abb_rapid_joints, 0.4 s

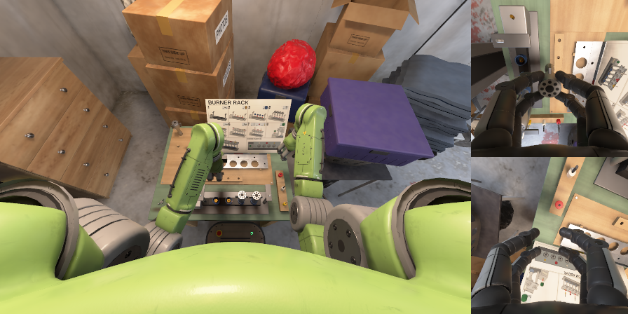R joints 8 -29 83 54 127 139 9, 455 -248 154, 0 0 -100, -35 94 0, 30, tips 18 -23 147, 18 23 146, -18 23 146, -18 -23 147. L joints -24 -52 90 76 117 151 -40, 352 78 189, 1 0 -100, 100 -3 1, 15, tips 19 16 145, 18 -16 145, -18 -15 145, -18 16 145. Torso joints 780. Base. Head 0 62. Camera 96 -1 802, 47 0 -88, 0 -100 0
T_ROB_R: MoveAbsJ [7.7,-28.9,83.1,54.2,127.1,138.8,8.8], vmax, fine, tool0;
T_ROB_R: g_MoveTo 30.3;
T_ROB_R: Set_thumb [18.4,-22.9,146.8];
T_ROB_R: Set_index [18.4,23.5,146.3];
T_ROB_R: Set_middle [-18.4,23.1,146.3];
T_ROB_R: Set_ring [-18.4,-22.9,146.9];
T_ROB_L: MoveAbsJ [-24.2,-52.0,90.4,76.1,116.9,150.8,-40.2], vmax, fine, tool0;
T_ROB_L: g_MoveTo 15.5;
T_ROB_L: Set_thumb [19.1,15.7,145.4];
T_ROB_L: Set_index [18.4,-15.7,145.3];
T_ROB_L: Set_middle [-18.4,-15.0,145.4];
T_ROB_L: Set_ring [-18.4,15.7,145.3];
Set_torso [780.0];
Set_base [0.0,0.0,0.0];
Set_head [-0.1,62.0];

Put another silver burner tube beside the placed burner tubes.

T_ROB_R: MoveAbsJ [7.7,-28.8,83.0,54.2,127.2,138.7,8.9], vmax, fine, tool0;
T_ROB_R: g_MoveTo 29.9;
T_ROB_R: Set_index [18.4,23.3,146.3];
T_ROB_R: Set_middle [-18.4,23.6,146.3];
T_ROB_R: Set_ring [-18.4,-22.8,146.9];
T_ROB_L: MoveAbsJ [-39.7,-60.2,85.0,90.5,114.3,154.2,-26.6], vmax, fine, tool0;
T_ROB_L: g_MoveTo 0.5;
T_ROB_L: Set_thumb [18.7,5.5,141.4];
T_ROB_L: Set_index [18.4,-0.2,139.1];
T_ROB_L: Set_middle [-18.4,1.2,138.6];
T_ROB_L: Set_ring [-18.4,-1.3,138.5];
Set_base [0.0,-0.1,0.0];
